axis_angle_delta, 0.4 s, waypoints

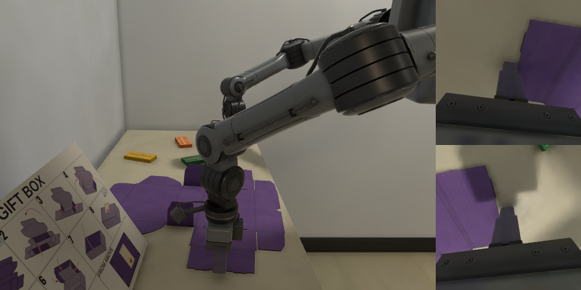R 500 -325 27, 0 0 -100, 0 -100 0, 0. L 499 283 26, 0 0 -100, 0 -100 0, 0. Base. Camera 465 879 510, 7 -94 -33, -100 -8 3

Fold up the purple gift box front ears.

right position: -0.2 0.8 -1.5; rotation: -0.28 -0.84 0.45 0.1
left position: -0.1 -0.9 -1.5; rotation: -0.15 -0.96 0.25 0.1; gripper: 0.0
base: 0.0 0.0 0.0
